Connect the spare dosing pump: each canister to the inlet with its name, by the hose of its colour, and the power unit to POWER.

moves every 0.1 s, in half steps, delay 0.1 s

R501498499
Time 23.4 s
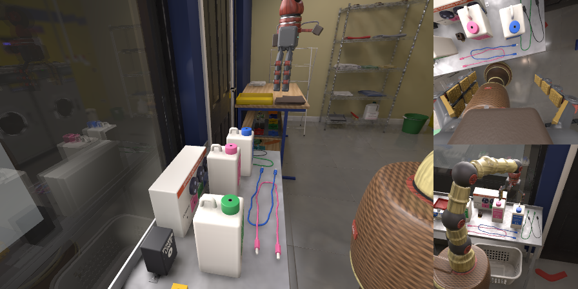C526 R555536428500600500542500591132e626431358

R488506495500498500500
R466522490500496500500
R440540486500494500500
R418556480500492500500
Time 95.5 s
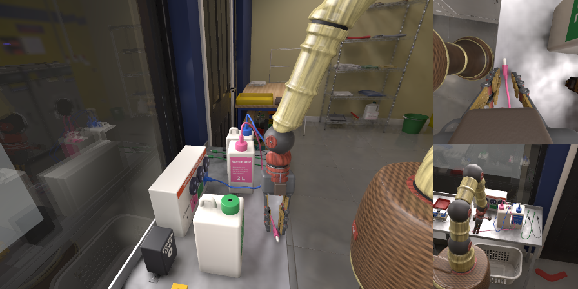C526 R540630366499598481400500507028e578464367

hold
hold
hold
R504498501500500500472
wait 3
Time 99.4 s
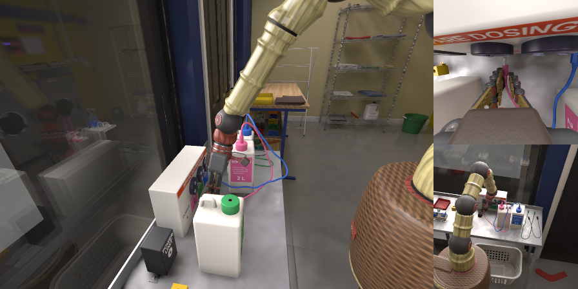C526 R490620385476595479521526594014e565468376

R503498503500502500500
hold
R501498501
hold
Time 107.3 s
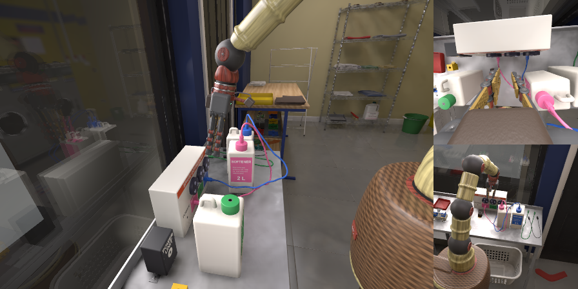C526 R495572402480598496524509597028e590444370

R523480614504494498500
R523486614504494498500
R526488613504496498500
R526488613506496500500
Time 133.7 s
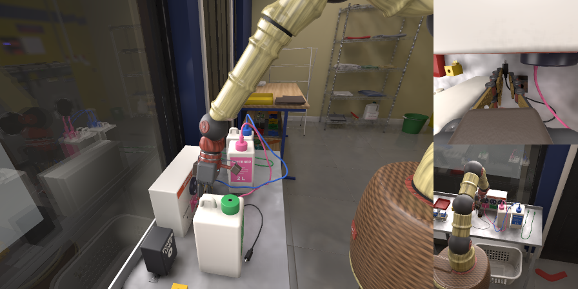C526 R484619368484596477521526594014e561470367

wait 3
R504496504
hold
R504496504
hold
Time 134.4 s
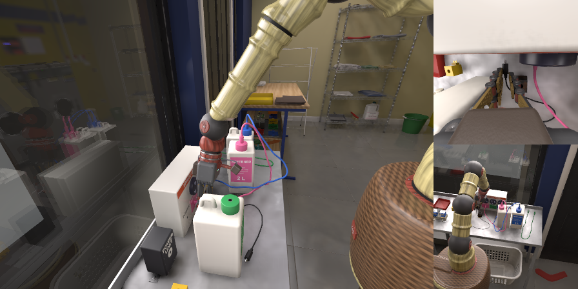C526 R484619369484596477521526594014e561470367

hold
hold
R499500499502502504500
R494502500502502510500
R494500500502502513500
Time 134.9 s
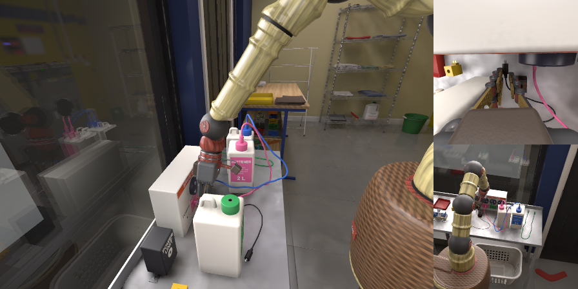C526 R484619369482596478521526594014e561470367

R494496503502504513500
R494496503
R492496503
R492498503
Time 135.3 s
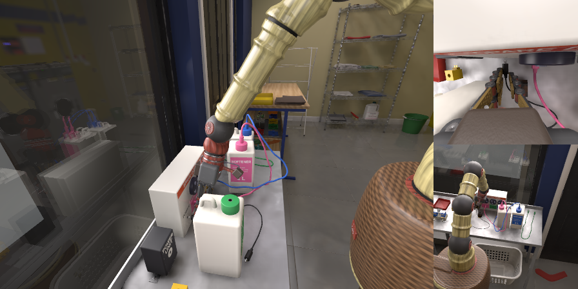C526 R482619369475595480521526594014e562470367

R493496505501500501500
R494494503
R494492503
hold
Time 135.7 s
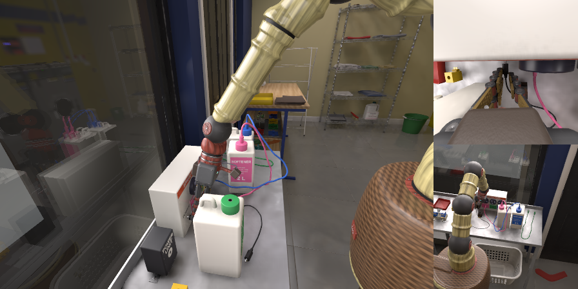C526 R481620369476595480521525594014e561471367

hold
R489490506
R482488508500502506500
R478486509
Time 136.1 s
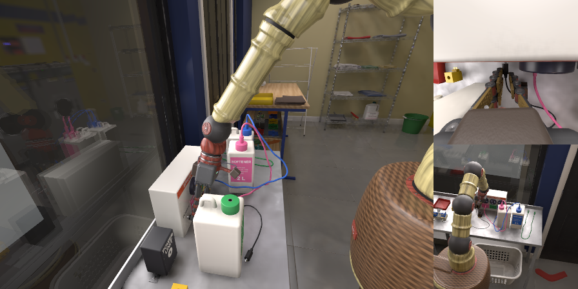C526 R481620369476595480521525594014e561471367

R479486511500502508500
R481486509
R481486509
hold
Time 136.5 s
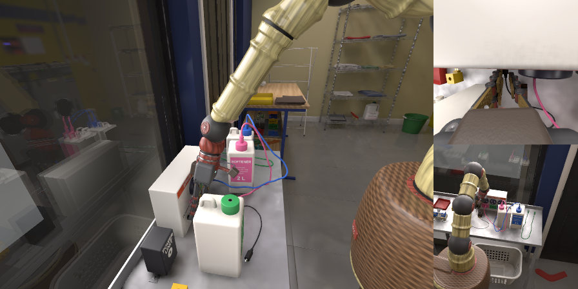C526 R479619370476595479521527594014e561472367

hold
R479486511503504508500
R476484511
R474484511
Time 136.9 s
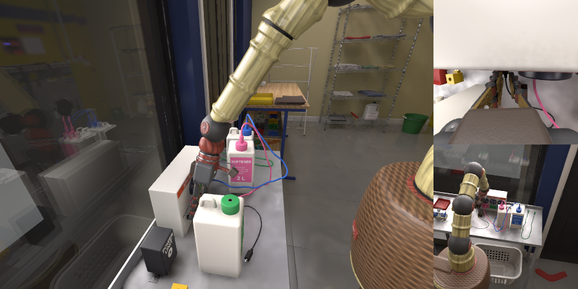C526 R479619370475595479521526594014e560472367

R469482513505502510500
hold
hold
R479486508502502507500
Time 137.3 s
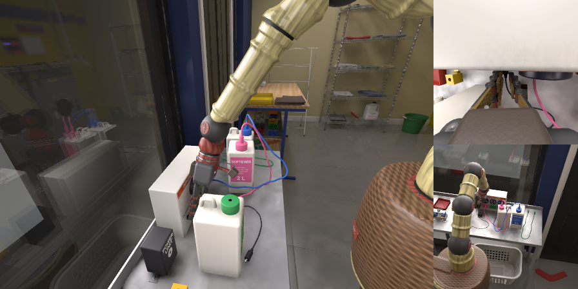C526 R479619370475595480521526594014e560472367

R490490505502502504500
R500494500501500501500
R510498498500498500500
R510500498
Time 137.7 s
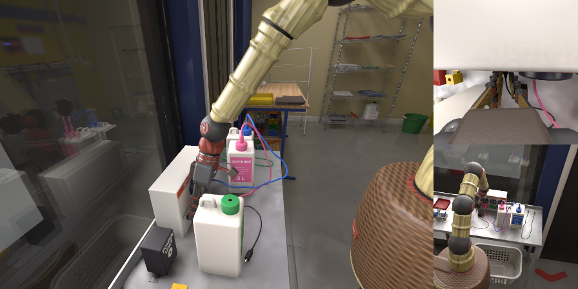C526 R479619370476595480522526594014e560472367

hold
hold
R510498498500500497514
hold
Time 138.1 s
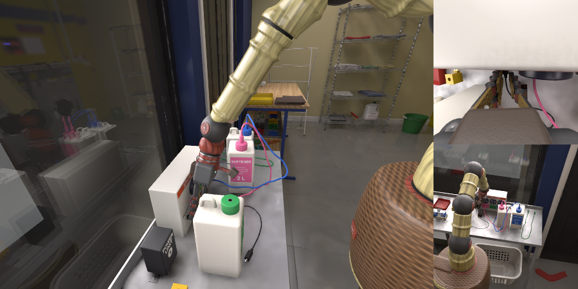C526 R479619370475595480521526594014e561471367

hold
hold
hold
hold
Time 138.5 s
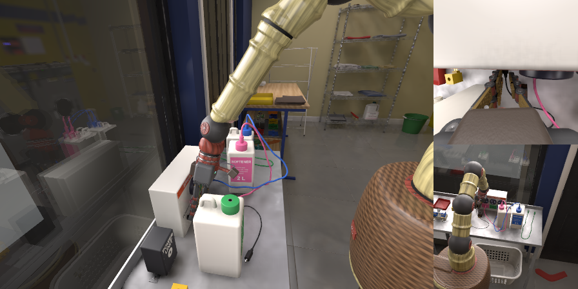C526 R480620369476595480521525594020e561471367

hold
hold
hold
hold
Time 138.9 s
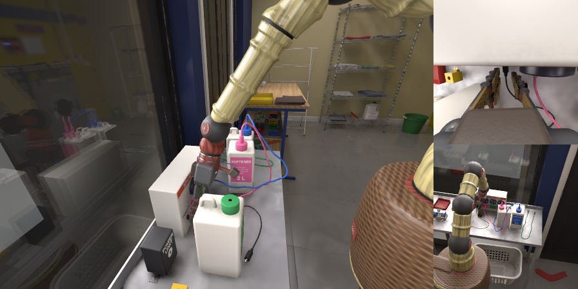C526 R480620369476595480521525594028e561471367

hold
R514474505500500500492
R527450509500498500500
R540430512503488500500
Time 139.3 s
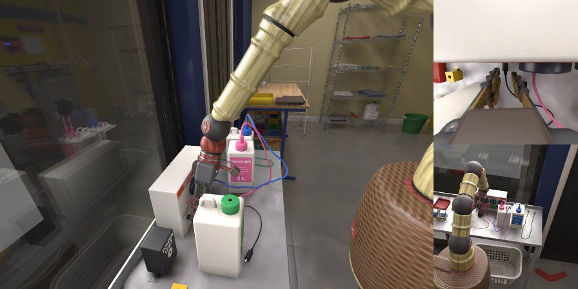C526 R482615370477595480521525594028e564467367

R553432513506476497500
R559444513510460495500
R561460510511448494500
R564474504514444494500
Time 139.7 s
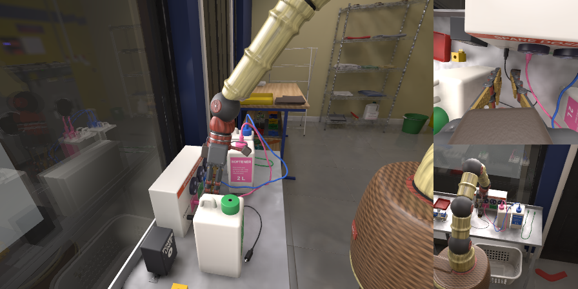C526 R493604372483597480496520598020e573459366

R568482500514442494500
R572496490514442494500
R570508486514442494500
R566520482513442495500
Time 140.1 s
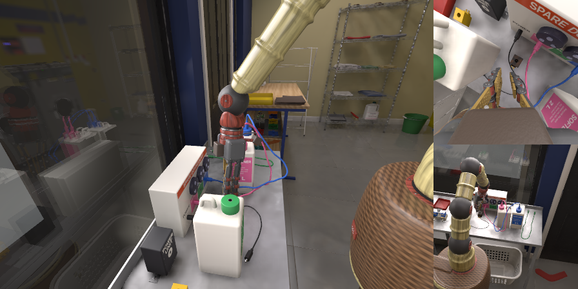C526 R507603371494599485458511590020e578455363

R560528479513442495500
R557532476513442498500
R557534476514444499500
R553536478513444501500
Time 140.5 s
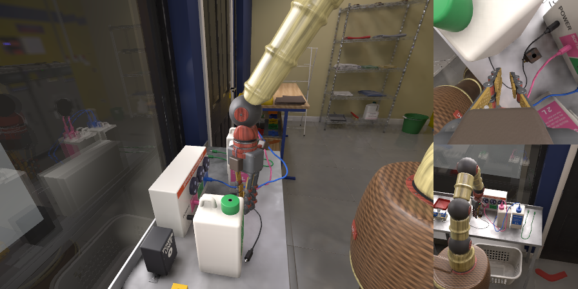C526 R517609367500600492429505570020e579455360

R549540479513448501500
R539552484507464501500
R529560489504482501500
R517556496
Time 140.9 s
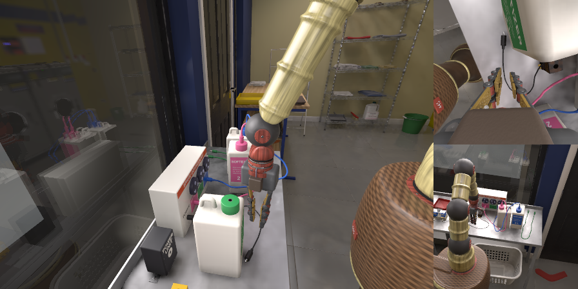C526 R526621362500600500410500544020e576459355

R506542500
R503522500
hold
hold
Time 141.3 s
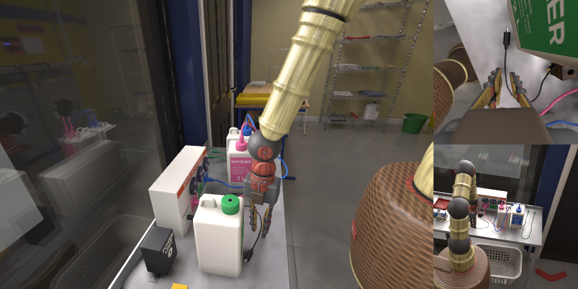C526 R527627362500600500410500544020e572462356

hold
R501498501
R501500501
R504504501
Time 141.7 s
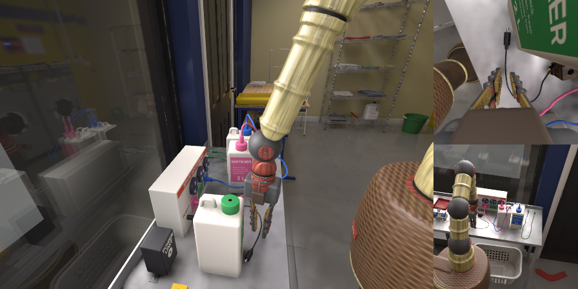C526 R527627362500600500410500544020e572463356

R506504500
R504504501
R503506500
R503508500
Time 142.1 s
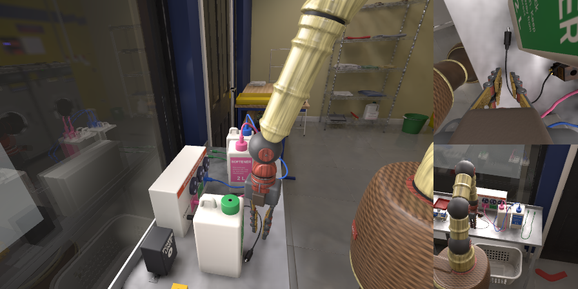C526 R527628362500600500410500544020e571463356

R503508500
R501508501
R501510501
R501510501
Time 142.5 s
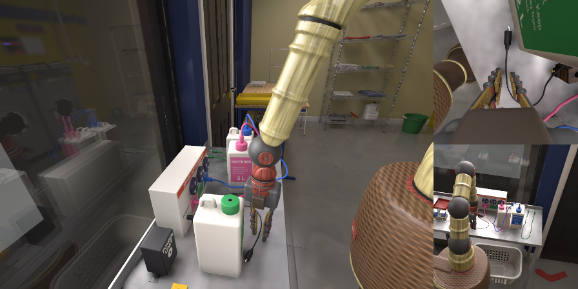C526 R527631362500600500410500544020e570465356

R501496501
hold
R501498501
hold
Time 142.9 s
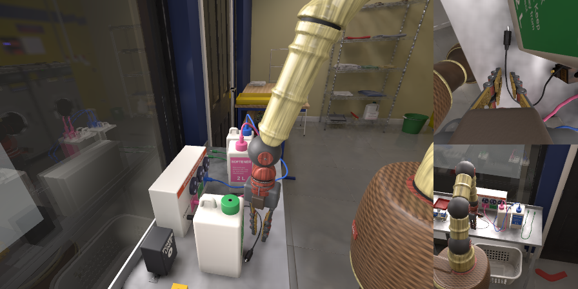C526 R527631362500600500410500544020e570465356

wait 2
R504498501500500500490
R504498501500498500490
R504498501500498500490
R503496500500500500500
